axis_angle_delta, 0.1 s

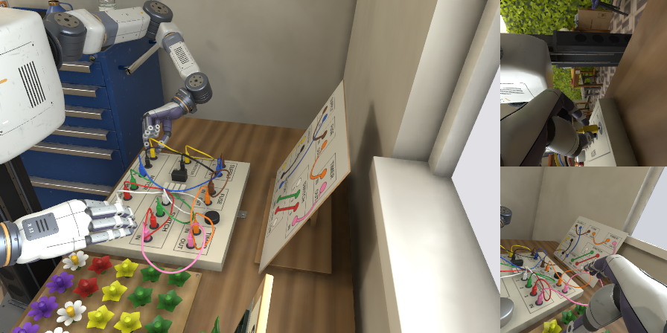R 463 -207 187, 4 56 -82, 67 60 44, 96, tips 15 -12 123, 21 106 124, 4 106 125, -13 107 122, -28 104 102. L 303 206 59, 17 -75 -64, 93 34 -14, 2, tips 14 -34 124, 16 -58 126, 7 -45 62, -10 -43 56, -22 -42 51. Base. Camera 850 -546 661, -26 76 -60, 94 34 2

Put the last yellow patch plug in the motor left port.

right position: 0.0 0.0 0.0; thumb: 0.0 0.0 0.0; index: 0.0 0.0 0.0; ring: 0.0 0.0 0.0
left position: 0.1 -0.2 1.0; rotation: 0.80 0.55 -0.24 2.1; gripper: 0.6; thumb: 0.0 0.3 0.0; index: -0.1 -0.2 0.0; middle: 0.0 0.0 0.0; ring: 0.0 0.0 0.0; little: 0.1 0.1 0.1
base: 0.0 0.0 0.0
